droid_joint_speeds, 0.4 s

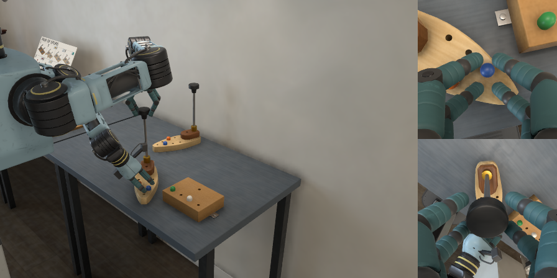R joints 98 5 -98 70 -80 86 -69, 506 25 257, 0 0 -100, 68 -73 0, 36, tips 18 -26 131, 19 26 131, -19 26 131, -19 -26 131. L joints 72 1 -114 96 -148 72 12, 407 -90 53, 53 -13 -84, -23 -97 1, 8, tips 19 12 131, 19 -12 131, -19 -12 131, -19 13 131. Torso joints 767. Base. Camera -271 -1000 764, 66 61 -44, 68 -73 1

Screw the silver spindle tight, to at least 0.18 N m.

[-0.05, -0.01, 0.07, -0.03, -0.06, 0.06, -1.57, 0.79, 0.000, 0.021, 0.000, 0.000, -0.014, 0.003, 0.000, -0.020, 0.000, 0.000, 0.002, 0.001, 0.00, 0.00, 0.00, 0.00, 0.00, 0.00, 0.00, 0.92, 0.000, 0.000, 0.000, 0.000, 0.000, 0.000, 0.000, 0.000, 0.000, 0.000, 0.000, 0.000, 0.000, 0.000, 0.000, 0.000]
